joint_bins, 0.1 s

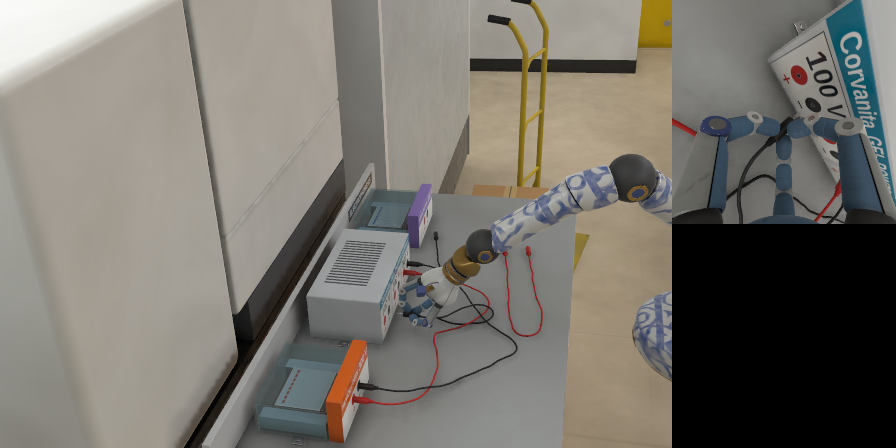R joints -37 45 -25 84 9 15 75, 723 199 40, 65 3 -76, 41 -85 33, 10, tips 0 -14 132, 10 7 131, -12 7 132. Torso joints 509. Base. Camera 363 1726 1109, 28 -84 -47, -96 -28 -7

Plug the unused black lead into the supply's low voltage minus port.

130 129 129 126 128 128 127 0 128 128 128 128 128 128 129 127 127 128 128 128 128
